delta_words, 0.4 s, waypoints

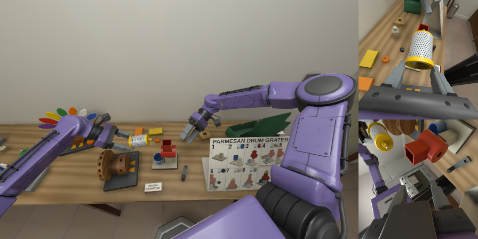R 33 455 328, -60 52 -61, 47 85 25, 56. L -231 467 313, 76 64 7, 13 -4 -99, 59. Base. Camera 1547, 0 71 71, 100 0 0

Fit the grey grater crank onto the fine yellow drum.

R right 19 down 77 near 22 tipnear 20 cw 9 tipright 34 close 6 L right 10 down 102 away 12 tipnear 8 cw 6 tipleft 5 close 10 B500500500
